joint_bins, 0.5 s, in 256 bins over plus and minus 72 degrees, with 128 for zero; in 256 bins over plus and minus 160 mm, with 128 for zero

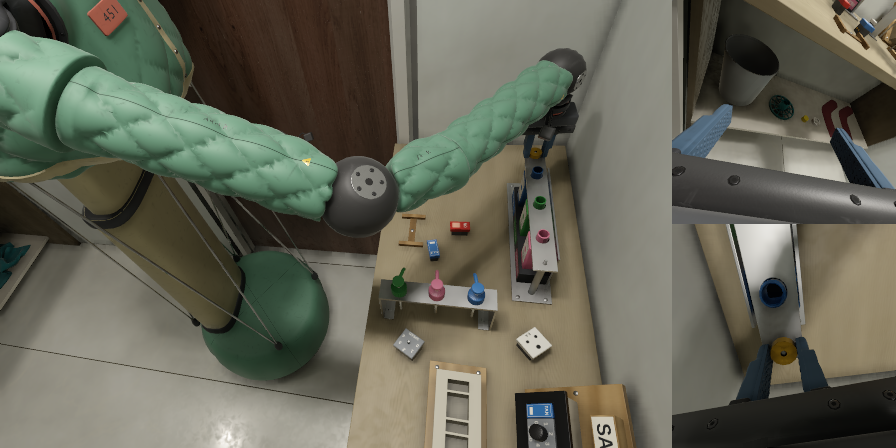R joints 63 10 -76 60 62 -84 139, 918 36 945, 0 0 -100, -100 3 0, 27. L joints -39 -4 1 113 63 -30 123, 397 130 756, 79 -43 -44, -31 -89 33, 110. Torso joints 919. Base. Camera 640 -683 1693, -19 57 -80, 98 8 -17

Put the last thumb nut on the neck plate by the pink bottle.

128 128 128 128 128 128 128 107 128 128 128 128 128 128 128 255 128 128 128 128
